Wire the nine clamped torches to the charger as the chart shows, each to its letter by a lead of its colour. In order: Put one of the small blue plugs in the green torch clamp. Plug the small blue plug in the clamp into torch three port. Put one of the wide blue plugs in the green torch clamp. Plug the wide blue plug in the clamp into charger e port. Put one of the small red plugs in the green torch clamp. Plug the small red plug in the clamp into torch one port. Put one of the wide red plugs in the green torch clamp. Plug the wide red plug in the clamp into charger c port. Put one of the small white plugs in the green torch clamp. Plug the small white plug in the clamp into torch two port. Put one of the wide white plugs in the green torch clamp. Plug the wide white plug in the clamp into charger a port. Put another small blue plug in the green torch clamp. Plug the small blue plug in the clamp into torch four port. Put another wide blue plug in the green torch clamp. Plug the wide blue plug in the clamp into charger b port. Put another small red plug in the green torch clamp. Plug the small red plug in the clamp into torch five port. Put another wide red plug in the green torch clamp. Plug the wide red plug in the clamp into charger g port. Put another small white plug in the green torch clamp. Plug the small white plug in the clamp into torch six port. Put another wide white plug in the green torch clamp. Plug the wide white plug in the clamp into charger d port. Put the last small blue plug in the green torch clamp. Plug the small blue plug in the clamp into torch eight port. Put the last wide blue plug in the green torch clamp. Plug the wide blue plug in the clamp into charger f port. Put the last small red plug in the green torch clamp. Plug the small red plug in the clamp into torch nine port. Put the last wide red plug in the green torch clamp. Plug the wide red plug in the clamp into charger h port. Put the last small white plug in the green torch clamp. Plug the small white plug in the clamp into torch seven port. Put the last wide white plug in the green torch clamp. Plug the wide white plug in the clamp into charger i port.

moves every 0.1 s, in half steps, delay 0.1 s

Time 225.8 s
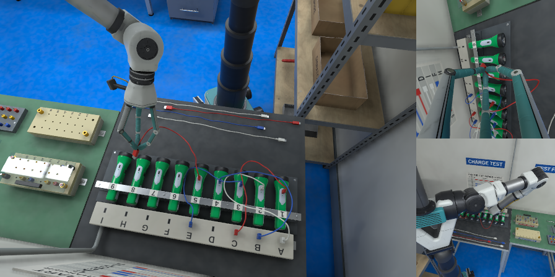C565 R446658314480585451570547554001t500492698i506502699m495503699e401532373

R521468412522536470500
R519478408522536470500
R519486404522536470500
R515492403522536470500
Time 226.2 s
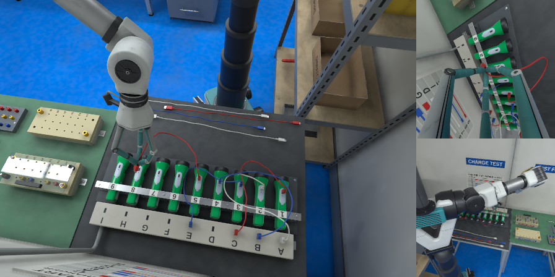C565 R449654300486593465586529543001t500492698i506503699m495503699e401531372

R511496405522536470500e496708522
R509502409524536470500e521718508
R512508413524536470500e549692482
R514516415524534470500e567654461
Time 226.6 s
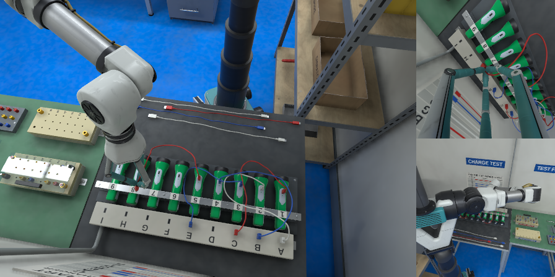C565 R450654284497598480597508525001t500492698i506503699m495503699e402565374

R514526423522534470500
R509534431522534472500
R504544444520534472500
R498552452520534472500
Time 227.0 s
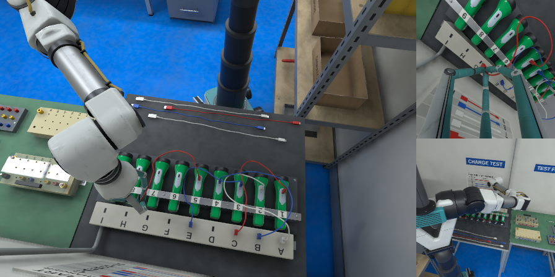C565 R452660273511599492599490506001t500492698i506503699m496503699e413582366

R497558460520534472500
R494560470518532475500
R497546482513524483500
hold
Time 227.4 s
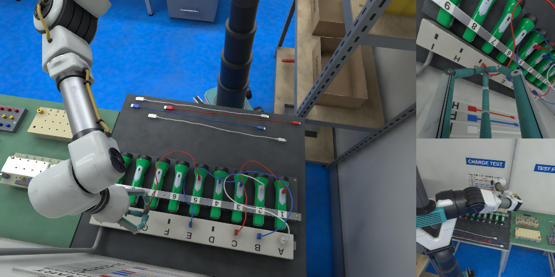C565 R453668267523597499597477489001t500492698i506503699m496503699e421588361

hold
hold
hold
hold
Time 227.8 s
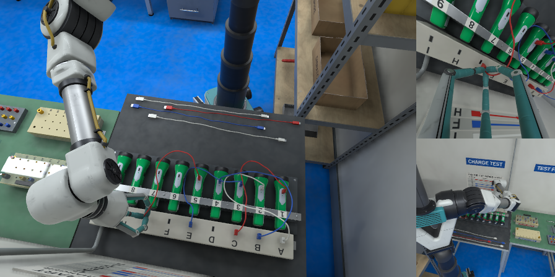C565 R453670267525597499596475485001t500492698i506503699m496503699e423590359

hold
hold
R500494506
hold
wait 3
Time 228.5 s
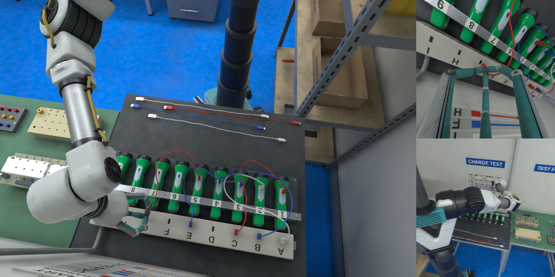C565 R452670267525597499596475485001t500492698i506503699m496503699e423590360

R496504504500502498500
R492510507500504496500
R492510507
R494506506
Rt500505499i489494495m510494496
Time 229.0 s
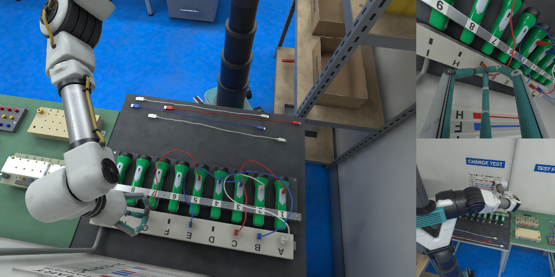C565 R451672267527596499595473483001t500492698i506503699m496503699e422590360

Rt500504499i491495496m508495496
hold
hold
hold
